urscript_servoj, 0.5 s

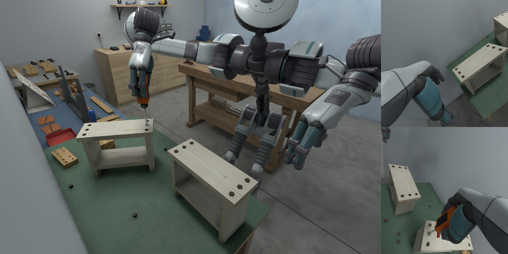R joints 132 67 -79 125 87 -75 32, 618 -219 371, 2 -3 -100, 89 46 1, 36, tips 12 32 152, 30 85 153, 7 91 154. L joints 126 84 -74 131 86 -75 34, 563 340 335, 0 -1 -100, -97 25 0, 100, tips 21 3 153, 30 -118 155, 6 -118 154. Torso joints 421. Base. Camera 1047 360 646, -65 -54 -53, -64 77 0
servoj([2.3069, 1.1706, -1.3812, 2.1802, 1.5137, -1.3079, 0.5666]) # right
rq_move(178) # right
set_thumb([0.012, 0.032, 0.152]) # right
set_index([0.030, 0.085, 0.153]) # right
set_middle([0.007, 0.091, 0.154]) # right
servoj([2.1919, 1.4729, -1.2986, 2.2818, 1.4951, -1.3123, 0.5943]) # left
rq_move(40) # left
set_thumb([0.021, 0.003, 0.153]) # left
set_index([0.030, -0.118, 0.155]) # left
set_middle([0.006, -0.118, 0.154]) # left
set_torso([0.421])
set_base([0.000, 0.000, 0.0000])

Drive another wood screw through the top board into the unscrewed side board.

servoj([2.2948, 1.1750, -1.3898, 2.1841, 1.5015, -1.2998, 0.5755]) # right
rq_move(210) # right
set_thumb([0.023, 0.053, 0.147]) # right
set_index([0.030, 0.074, 0.151]) # right
set_middle([0.007, 0.081, 0.152]) # right
servoj([2.1918, 1.4690, -1.2990, 2.2788, 1.4941, -1.3135, 0.5949]) # left
rq_move(41) # left
set_thumb([0.021, 0.002, 0.153]) # left
set_base([0.000, 0.000, 0.0001])
